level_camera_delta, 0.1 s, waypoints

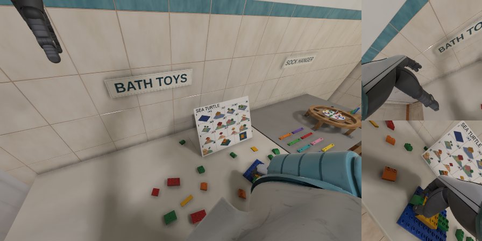R 390 608 292, 0 100 1, -62 -1 78, 13, tips 16 28 124, 15 68 125, 6 45 63. L -246 37 266, 0 100 0, 63 0 -77, 96, tips 15 12 123, 21 -106 124, 4 -106 125. Base. Camera 635, 0 62 79, 100 0 0

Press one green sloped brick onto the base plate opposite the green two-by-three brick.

R500502500498500500503t501498500i501502500m500500500 L502500501500500500500 B500500500
